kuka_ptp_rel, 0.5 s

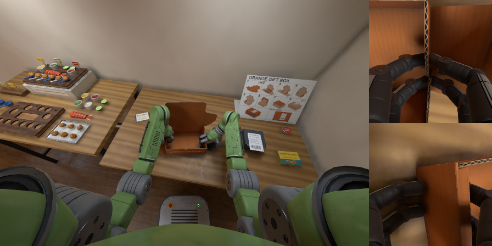R joints 6 -15 63 47 152 144 35, 432 -120 877, -24 49 -84, 10 87 48, 12, tips 18 -14 127, 18 14 127, -18 13 128, -18 -15 128. L joints -12 -19 66 60 129 136 51, 471 113 905, 1 -1 -100, 0 100 -1, 0, tips 19 2 142, 18 -11 142, -18 -8 143, -18 6 144. Torso joints 761. Base. Head 0 54. Camera 105 0 1598, 58 0 -81, 0 -100 0

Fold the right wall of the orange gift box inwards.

R: PTP_REL {A1 0.11, A2 1.00, A3 -1.82, A4 -0.18, A5 1.02, A6 -1.57, A7 0.62}
R: GRIP(0.0)
R: SET_thumb({thumb_x 0.0, thumb_y 2.7, thumb_z -1.0})
R: SET_index({index_x 0.0, index_y -3.7, index_z -2.3})
R: SET_middle({middle_x 0.0, middle_y -3.6, middle_z -1.9})
R: SET_ring({ring_x 0.0, ring_y 3.6, ring_z -2.5})
L: PTP_REL {A1 -0.01, A2 0.36, A3 -0.20, A4 -0.26, A5 0.05, A6 -0.07, A7 0.06}
